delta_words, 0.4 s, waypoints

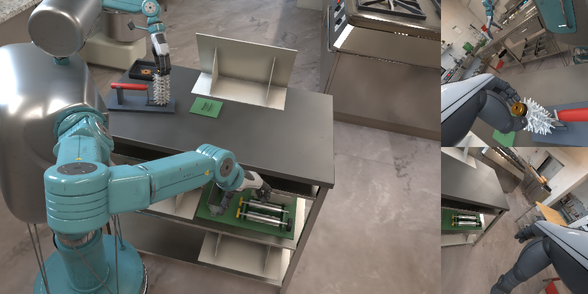R 117 708 601, 0 100 0, 88 0 47, 96, tips 15 -12 123, 21 106 124, 4 106 125. L -170 726 1269, -1 100 1, -54 -1 84, 33, tips 15 -23 124, 24 -71 126, 6 -71 125. Base. Camera 904, 6 66 75, 100 -9 0

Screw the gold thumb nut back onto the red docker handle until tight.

R right 0 tipaway 0 L near 2 ccw 44 tipright 1 open 1t500500500i500500500m500500500 B500500500
